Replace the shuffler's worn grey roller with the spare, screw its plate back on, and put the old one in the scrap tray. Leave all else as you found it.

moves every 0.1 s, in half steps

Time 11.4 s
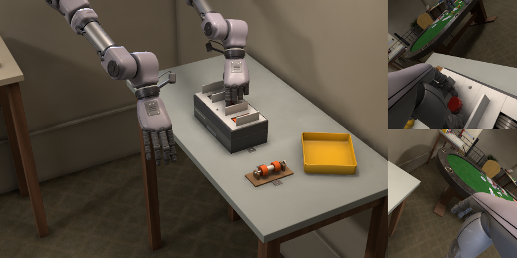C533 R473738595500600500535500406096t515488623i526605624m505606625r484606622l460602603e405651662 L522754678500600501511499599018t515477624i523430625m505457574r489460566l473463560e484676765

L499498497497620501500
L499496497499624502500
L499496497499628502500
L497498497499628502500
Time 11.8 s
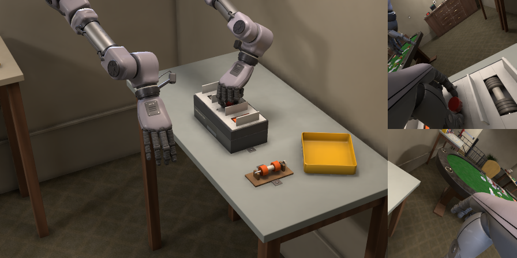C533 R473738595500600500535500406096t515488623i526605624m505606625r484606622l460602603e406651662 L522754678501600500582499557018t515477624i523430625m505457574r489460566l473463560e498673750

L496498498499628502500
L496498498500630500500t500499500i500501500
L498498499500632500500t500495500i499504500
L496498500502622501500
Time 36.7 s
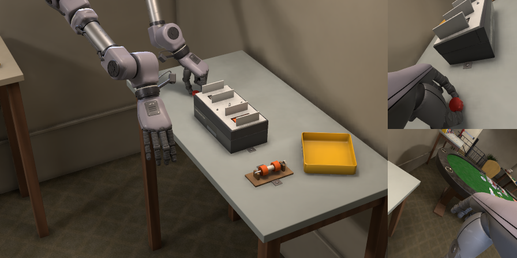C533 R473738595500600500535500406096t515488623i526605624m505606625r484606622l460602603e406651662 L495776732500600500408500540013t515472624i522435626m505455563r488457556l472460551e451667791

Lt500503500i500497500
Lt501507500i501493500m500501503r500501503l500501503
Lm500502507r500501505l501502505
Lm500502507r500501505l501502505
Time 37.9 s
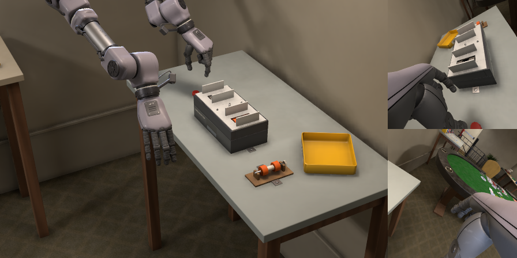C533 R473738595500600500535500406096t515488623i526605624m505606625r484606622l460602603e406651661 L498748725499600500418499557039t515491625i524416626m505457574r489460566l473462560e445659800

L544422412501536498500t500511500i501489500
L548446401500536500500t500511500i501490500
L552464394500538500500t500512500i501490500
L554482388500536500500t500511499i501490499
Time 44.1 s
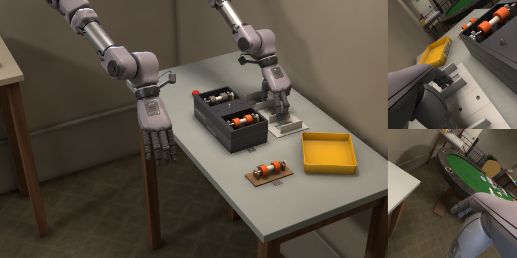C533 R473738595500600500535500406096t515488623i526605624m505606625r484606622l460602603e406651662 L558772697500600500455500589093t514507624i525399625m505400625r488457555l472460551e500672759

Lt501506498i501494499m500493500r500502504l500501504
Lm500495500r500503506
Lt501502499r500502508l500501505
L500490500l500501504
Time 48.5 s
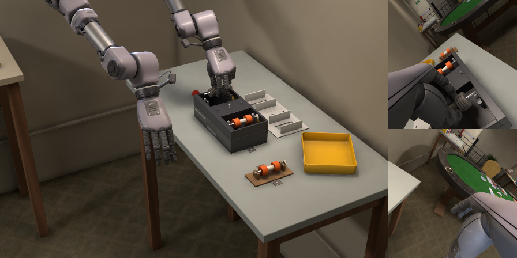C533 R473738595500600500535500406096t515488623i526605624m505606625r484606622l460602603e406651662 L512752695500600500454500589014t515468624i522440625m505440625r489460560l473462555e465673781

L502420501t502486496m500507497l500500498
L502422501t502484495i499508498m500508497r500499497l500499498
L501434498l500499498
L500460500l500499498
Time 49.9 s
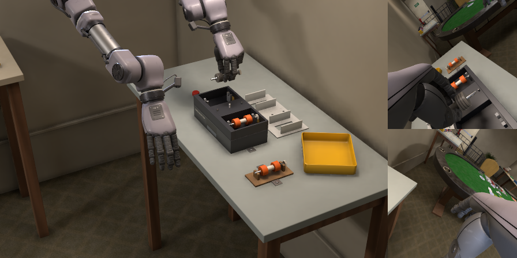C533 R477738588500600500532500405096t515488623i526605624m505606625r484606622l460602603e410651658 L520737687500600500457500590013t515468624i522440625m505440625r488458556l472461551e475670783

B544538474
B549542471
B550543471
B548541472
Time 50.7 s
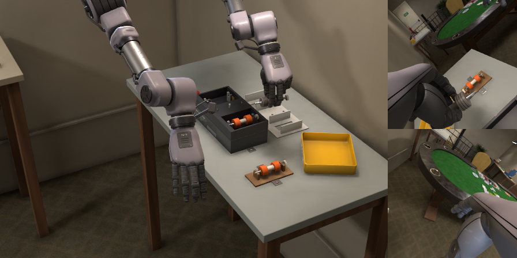C533 R494738556500600500518500402096t515488623i526605624m505606625r484606622l460602603e438651634 L550736648500600500470500595013t515468624i522440625m505440625r488458556l472461551e520670748

hold
hold
hold
hold
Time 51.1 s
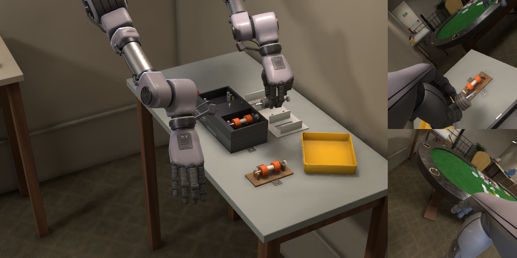C533 R494738556500600500518500402096t515488623i526605624m505606625r484606622l460602603e439651633 L550736647500600500471500596013t515468624i522440625m505440625r488458556l472461551e522670746

hold
hold
L522514494
L547528485
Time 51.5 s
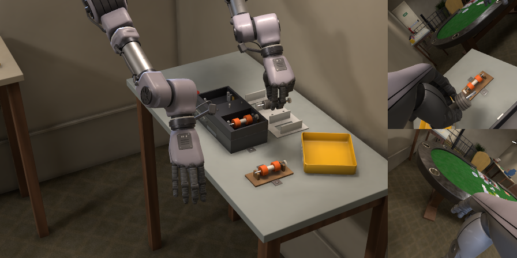C533 R494738556500600500518500402096t515488623i526605624m505606625r484606622l460602603e439651633 L553738647500600500471500596013t515468624i522440625m505440625r488458556l472461551e523670746

L578546474
L596558469
L608566465
L610566466
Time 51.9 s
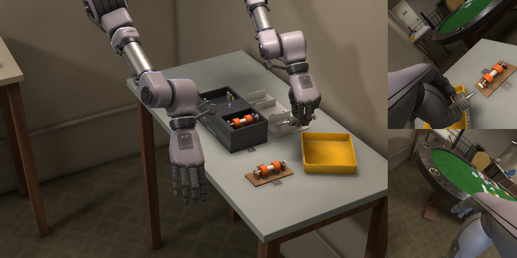C533 R494738556500600500518500402096t515488623i526605624m505606625r484606622l460602603e439651633 L573751640499600500471500596013t515468624i522440625m505440625r488458556l472461551e538671735

L607566467
L598560470
L577546476
L555532484
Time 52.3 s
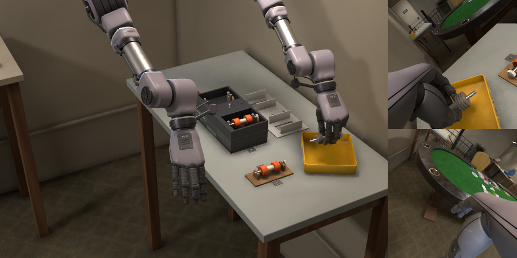C533 R494738555500600500518500402096t515488623i526605624m505606625r484606622l460602603e439651633 L591762634499600500471500596013t515468624i522440625m505440625r488458556l472461551e547672718

L527516492
L508506497
hold
hold
hold
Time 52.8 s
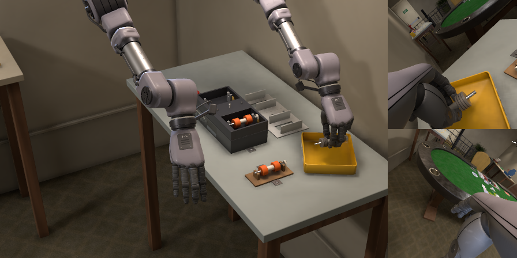C533 R494738556500600500518500402096t515488623i526605624m505606625r484606622l460602603e439651633 L593763634500600500471500596013t515468624i522440625m505440625r488458556l472461551e548672714

hold
hold
L498500499
hold
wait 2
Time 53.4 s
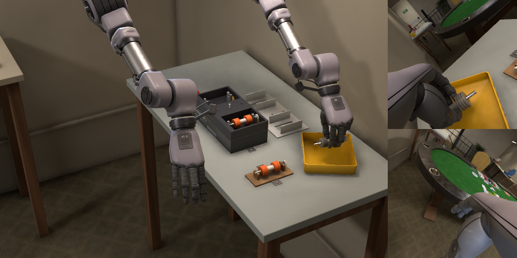C533 R494738556500600500518500402096t515488623i526605624m505606625r484606622l460602603e439651633 L593763634500600500471500596013t515468624i522440625m505440625r488458556l472461551e548672714

L498520504
L498540506
L496544505
L497536503
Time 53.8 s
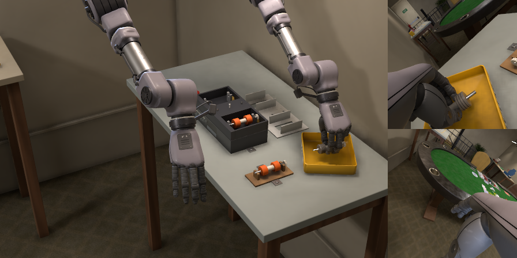C533 R494738556500600500518500402096t515488623i526605624m505606625r484606622l460602603e439651633 L592770634500600500471500596013t515468624i522440625m505440625r488458556l472461551e547673710

L499528502
L499526502t501489497i500507498m500505498r500499500l500499500
L500514500t500496499i500502499m500502499
L500506500t500501500i500499500m500499500r500501500l500501500
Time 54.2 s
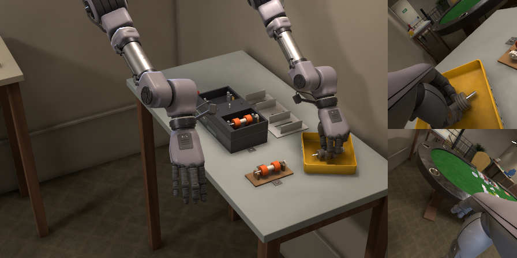C533 R494738556500600500518500402096t515488623i526605624m505606625r484606622l460602603e439651633 L592774635500600500471500596015t515469624i522439625m505440625r488457556l472460551e546674705

Lr500501500l500501500
Li500499500m500499500
Lt500501500i500499500m500499500
Lt500503500i500497500m500497500
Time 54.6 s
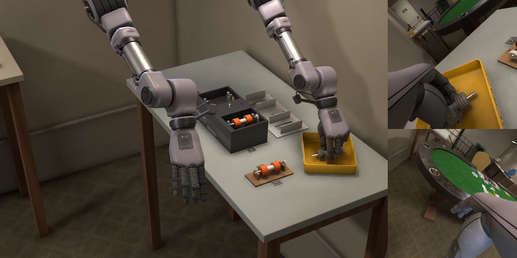C533 R494738556500600500518500402096t515488623i526605624m505606625r484606622l460602603e439651633 L592774635500600500471500596018t515471624i522438625m505438625r488458556l472461551e546674705

Lt500507500i501491500m500492500r500501503l500501502
Lm500492500r500501505l500501505
Lt500503500i500495500m500495500r500501507
Lm500499500r500501506l500501505
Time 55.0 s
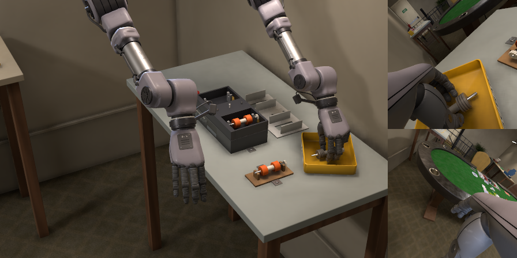C533 R494738556500600500518500402096t515488623i526605624m505606625r484606622l460602603e439651633 L592774635500600500471500596032t515476624i523430625m505430625r489460562l473462556e546674705

Lt500499500i500501500r500500505l500500504
Lr500500503l500500503
hold
hold
L500476500
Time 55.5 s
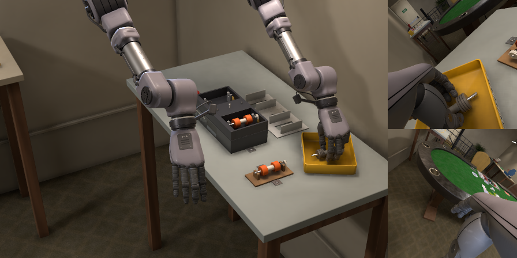C533 R494738556500600500518500402096t515488623i526605624m505606625r484606622l460602603e439651633 L592774635500600500471500596030t515476624i522431625m505430625r489460566l473462559e546674705

L496450498500498500500
L481438494501496498500
L456446481500494500500t500499500i500501500m500501500
L422462465500490500500t500496499i500503499m500502499
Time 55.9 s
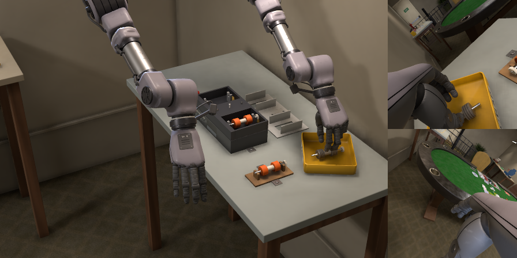C533 R494738556500600500518500402096t515488623i526605624m505606625r484606622l460602603e439651633 L588763633500600500468500595030t515475624i522431625m505431625r489460566l473462559e544674715

L398480454500488500500t500499500i500501500m500501500
L383492448500486500500
L381498447500486500500
L387500448500486500500
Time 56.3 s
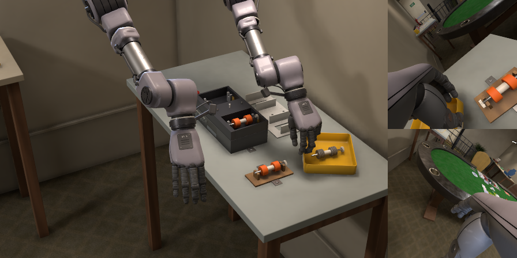C533 R494738556500600500518500402096t515488623i526605624m505606625r484606622l460602603e439651633 L566761623500600501459500591028t515474624i522432625m505432625r489460566l473462559e527679713

L395500451500488500500
L416498462500492500500
L446498475500496500500
L475498487
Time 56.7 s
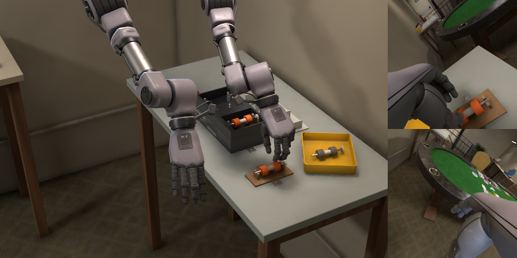C533 R494738556500600500518500402096t515488623i526605624m505606625r484606622l460602603e439651633 L548760615500600501453499589028t515474624i522432625m505432625r489460566l473462559e512680707

hold
hold
hold
hold
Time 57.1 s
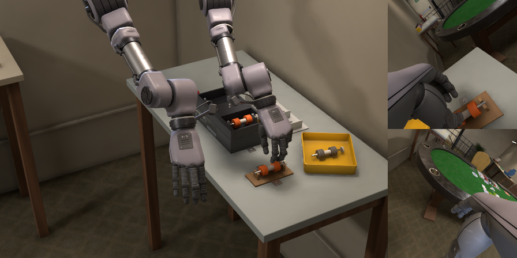C533 R494738556500600500518500402096t515488623i526605624m505606625r484606622l460602603e439651633 L547760615500600501453500589028t515474624i522432625m505432625r489460566l473462559e511680706

L499520502
L499538502498502499500t500499500i500502500m500501500
L499546502t500496500i499505500m500505500
L500542500i499505500
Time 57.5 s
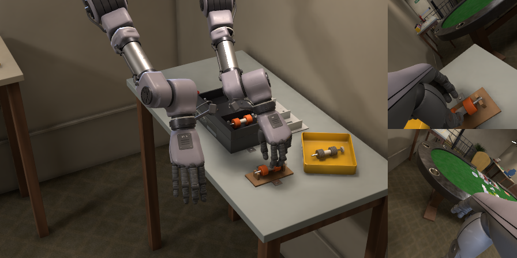C533 R494738556500600500518500402096t515488623i526605624m505606625r484606622l460602603e439651633 L547766615500600500454500589025t515473624i522434625m505433625r489460566l473462559e512680704

L500538500t500496500i499506500m500505500
L500532500t500496500i499506500m500505500
L500520500499500502500i499506500m500505500
Lt500500499i500502500m500501500
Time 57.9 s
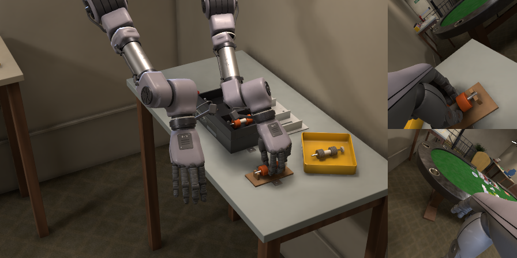C533 R494738555500600500518500402096t515488623i526605624m505606625r484606622l460602603e439651633 L547772615500600500454500589016t515470624i522439626m505438626r489460566l473462559e514680700

Lt501493498i500504498m500502498r500500499l500500499
Lt501486496i500506497m500505497r500500497l500500497
L500498500t502484495i499508496m500508496
L500482500i499508497r500500497
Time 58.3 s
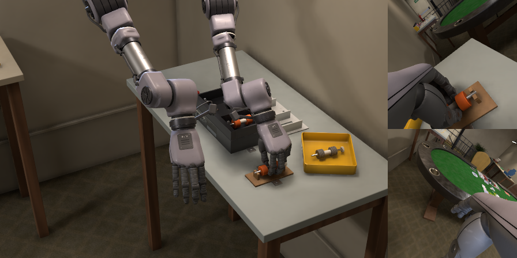C533 R494738556500600500518500402096t515488623i526605624m505606625r484606622l460602603e439651633 L547773615500600500454500589013t515468624i522440625m505438625r489460564l473462557e514680700

L498464499i499508498m500508497r500500497l500500498
L498454499t501486496l500500498
L500450500r500500497l500500498
L503432499l500499498
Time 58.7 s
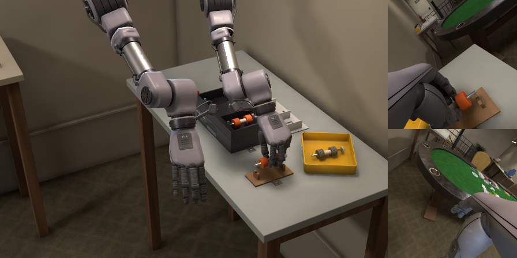C533 R494738556500600500518500402096t515488623i526605624m505606625r484606622l460602603e439651633 L547765615500600500454500589013t515468624i522441625m505439625r489460560l473462555e512680705

L500412500r500499497l500499498
L500396500
L500392500r500499498l500499498
L501412498
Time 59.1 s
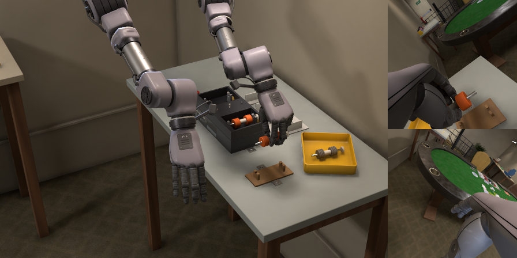C533 R494738556500600500518500402096t515488623i526605624m505606625r484606622l460602603e439651633 L547745615500600499454500589013t515468624i522441625m505439625r488459557l473461552e510680712

L501436498
L500468500r500499499l500499499
hold
hold
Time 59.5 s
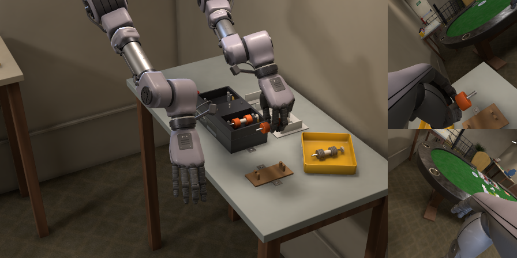C533 R494738556500600500518500402096t515488623i526605624m505606625r484606622l460602603e439651633 L547736615500600500454500589013t515468624i522441625m505439625r488458556l472460551e510680713

hold
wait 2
B497497502
B490491506
B480482513
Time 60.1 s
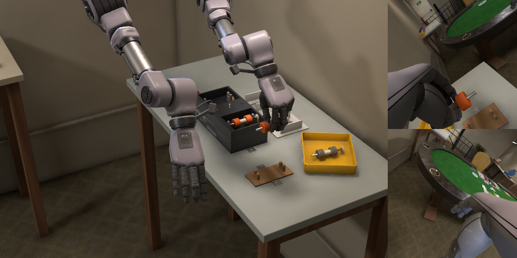C533 R494738557500600500518500402096t515488623i526605624m505606625r484606622l460602603e438651634 L547736616500600500454500589013t515468624i522441625m505439625r488458556l472460551e508680715

B470472519
B461464525
L497502501501500498500 B455459529
B452456531
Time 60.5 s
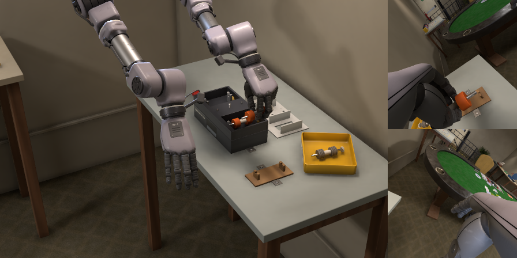C533 R487738571500600500525500403096t515488623i526605624m505606625r484606622l460602603e427651645 L536736634500600500448500585013t515468624i522441625m505439625r488458556l472460551e492680730

B452455531
B455457529
B460462526
B467470521
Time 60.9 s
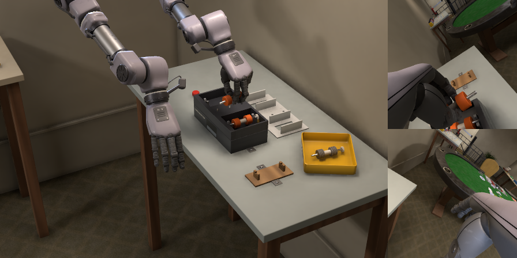C533 R477738590500600500533500405096t515488623i526605624m505606625r484606622l460602603e412651657 L521737656500600500441500581013t515468624i522441625m505439625r488458556l472460551e469680747

B477479515
B488489508
hold
hold
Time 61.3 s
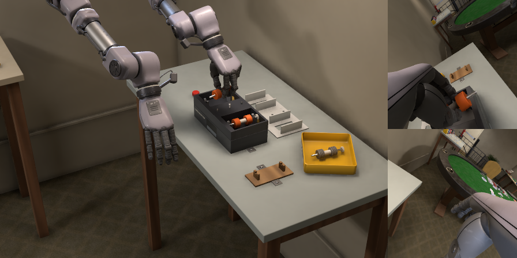C533 R474738595500600500535500406096t515488623i526605624m505606625r484606622l460602603e406651662 L515737664501600500439500579013t515468624i522441625m505439625r488458556l472460551e461680753

hold
hold
hold
L500496500
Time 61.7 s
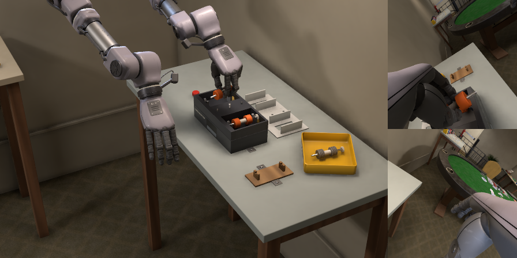C533 R474738595500600500535500406096t515488623i526605624m505606625r484606622l460602603e407651661 L516736663500600500439500579013t515468624i522441625m505439625r488458556l472460551e461680753

L499480506
L497468518500502500500
L495482552500506500500
L491510587500512500500
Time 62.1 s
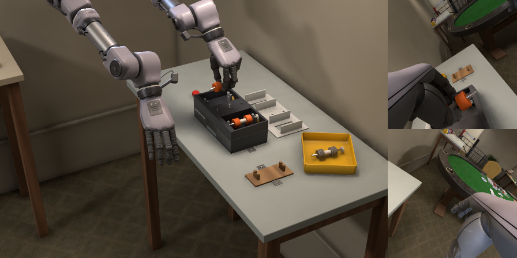C533 R474738595500600500535500406096t515488623i526605624m505606625r484606622l460602603e407651661 L515733670501600500441500581013t515468624i522441625m505439625r488458556l472460551e461680758

L488540616502516501500
L486556616500518500500
L488572601499518502500
L491576572499516502500
